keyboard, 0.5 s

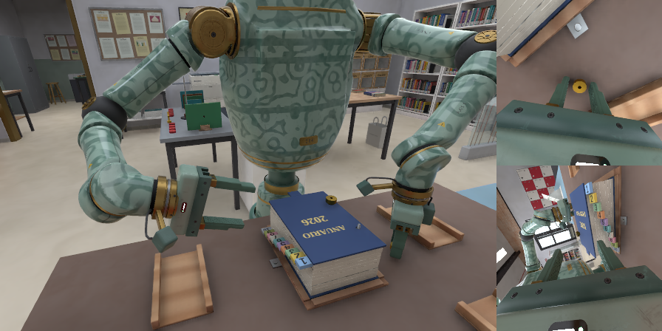R -18 249 387, 91 31 28, -30 95 -9, 65. L 317 389 433, 0 100 -1, 50 1 86, 38. Base. Camera 403, -1 40 92, 100 3 0

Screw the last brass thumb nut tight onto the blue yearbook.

L> r12 s1 q1 x23
